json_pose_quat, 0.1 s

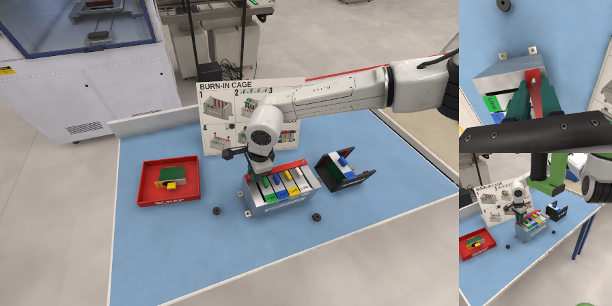R 767 11 128, 0 0 -100, 100 0 0, 22. Base. Camera 512 173 649, 56 -17 -81, -29 -96 0
{"arm": {"position": [0.767, 0.011, 0.128], "rotation": [0.000, -0.706, -0.708, -0.001], "gripper": 0.022}, "base": [0.000, 0.000, 0.000]}

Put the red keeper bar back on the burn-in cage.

{"arm": {"position": [0.767, 0.011, 0.127], "rotation": [0.000, -0.706, -0.708, 0.000], "gripper": 0.036}}
